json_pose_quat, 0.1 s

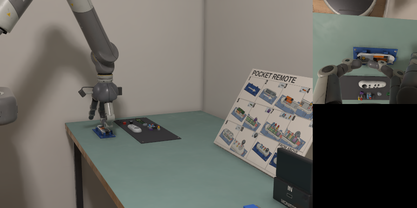R 498 143 37, -1 2 -100, 4 100 2, 14, tips 0 -20 158, 30 124 157, 0 17 160, -30 123 158. Camera 79 -1279 404, 40 90 -19, 91 -41 -1
{"arm": {"position": [0.498, 0.143, 0.037], "rotation": [0.004, -0.020, -1.000, -0.011], "gripper": 0.014, "thumb": [0.000, -0.020, 0.158], "index": [0.030, 0.124, 0.157], "middle": [0.000, 0.017, 0.160], "ring": [-0.030, 0.123, 0.158]}}

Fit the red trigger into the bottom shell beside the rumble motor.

{"arm": {"position": [0.523, 0.170, 0.044], "rotation": [0.004, -0.024, -1.000, -0.011], "gripper": 0.017, "thumb": [0.000, -0.021, 0.158], "index": [0.030, 0.125, 0.157], "middle": [0.000, 0.019, 0.161], "ring": [-0.030, 0.124, 0.156]}}
